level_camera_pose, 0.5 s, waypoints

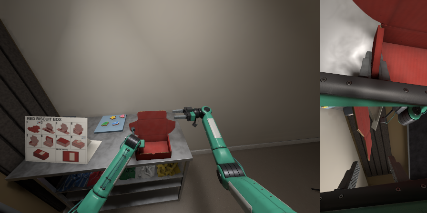R 101 425 592, -100 1 -6, 6 -4 -100, 59. L -163 658 524, -5 83 56, 100 1 7, 9. Base. Camera 1544, 0 52 85, 100 0 0
R525606398400501494506496400059 L459665381495583556600501507009 B500500500

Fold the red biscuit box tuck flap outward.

R522606398400501494506496400050 L459667381495582557600501507004
